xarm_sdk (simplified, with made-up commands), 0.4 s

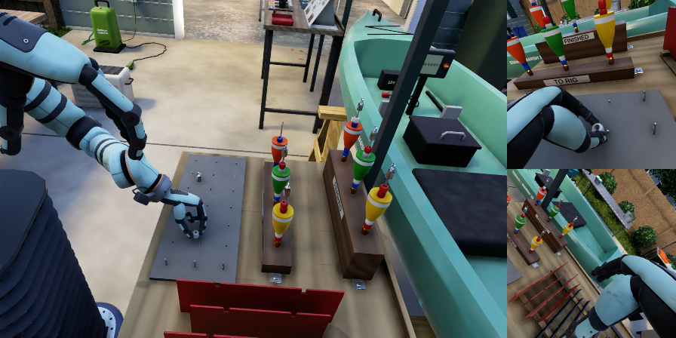R 407 -229 446, 0 0 -100, 100 0 0, 81, tips 13 -10 103, 18 89 104, 3 90 105. L 493 14 29, 17 -47 -87, -94 -35 0, 2, tips 13 -29 104, 13 -52 105, 6 -37 58. Base. Camera 515 -477 616, 15 76 -63, 99 -14 7
right.set_servo_cartesian([407.5, -229.0, 446.1, -179.9, -0.1, 90.1])
right.set_gripper_position(850)
right.move_thumb(12.6, -10.3, 103.3)
right.move_index(17.8, 89.0, 104.3)
right.move_middle(3.4, 89.6, 105.3)
left.set_servo_cartesian([492.6, 14.5, 28.8, -179.9, -30.0, -69.7])
left.set_gripper_position(26)
left.move_thumb(12.8, -29.4, 104.5)
left.move_index(13.4, -51.8, 105.0)
left.move_middle(5.6, -37.2, 57.7)
base.move(0.0, 0.0, 0.0)

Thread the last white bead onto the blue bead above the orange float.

right.set_servo_cartesian([407.5, -228.8, 446.2, -179.9, -0.1, 90.1])
left.set_servo_cartesian([533.2, 57.4, 86.0, -180.0, -30.1, -69.7])
left.set_gripper_position(0)
left.move_thumb(13.7, -39.1, 101.5)
left.move_index(14.9, -42.1, 102.0)
left.move_middle(5.6, -37.2, 54.2)
base.move(-0.1, -0.2, 0.0)
